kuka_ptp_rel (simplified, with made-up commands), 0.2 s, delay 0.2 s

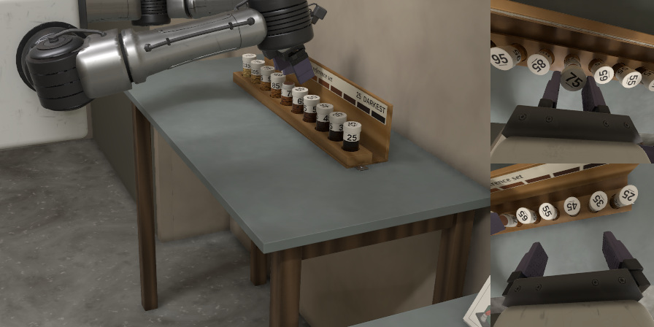R joints 102 12 -102 91 -104 76 -99, 587 22 1001, 44 0 -90, 1 -100 0, 94. L joints 79 33 -74 79 71 -91 44, 654 208 947, 19 0 -98, 1 -100 0, 38. Torso joints 428. Base. Camera -158 -1482 1518, 35 84 -41, 92 -38 1

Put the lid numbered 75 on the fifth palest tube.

L: PTP_REL {A1 -0.34, A2 -0.01, A3 -0.09, A4 -0.03, A5 -0.21, A6 0.33, A7 0.01}
L: GRIP(28.1)
